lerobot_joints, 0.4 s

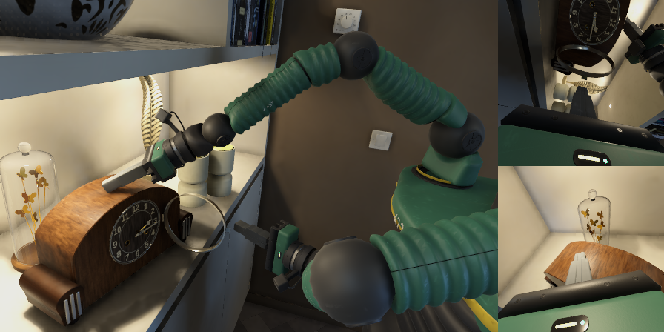R joints -13 56 -3 75 151 12 28, 796 -24 231, 83 25 -50, 29 -96 -1, 0. L joints 18 100 45 114 141 81 -145, 516 -109 122, 85 -52 1, -1 0 100, 0. Torso joints 851. Base. Camera 454 584 559, 8 -93 -37, -99 -12 9
{"right_j1.pos": -13.2, "right_j2.pos": 55.9, "right_j3.pos": -2.8, "right_j4.pos": 74.9, "right_j5.pos": 150.9, "right_j6.pos": 12.1, "right_j7.pos": 28.4, "right_grip.pos": 0, "left_j1.pos": 17.9, "left_j2.pos": 100.4, "left_j3.pos": 44.9, "left_j4.pos": 113.8, "left_j5.pos": 140.8, "left_j6.pos": 81.3, "left_j7.pos": -145.3, "left_grip.pos": 0, "t1.pos": 851.0, "forward.pos": 0.0, "left.pos": 0.0, "turn_left.pos": 0.0}

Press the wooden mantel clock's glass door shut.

{"right_j1.pos": -11.6, "right_j2.pos": 58.0, "right_j3.pos": -0.3, "right_j4.pos": 72.8, "right_j5.pos": 148.8, "right_j6.pos": 8.8, "right_j7.pos": 28.8, "right_grip.pos": 0, "left_j1.pos": 20.8, "left_j2.pos": 98.8, "left_j3.pos": 44.7, "left_j4.pos": 111.4, "left_j5.pos": 139.7, "left_j6.pos": 76.3, "left_j7.pos": -142.1, "left_grip.pos": 0, "t1.pos": 850.2, "forward.pos": 0.0, "left.pos": 0.0, "turn_left.pos": 0.0}
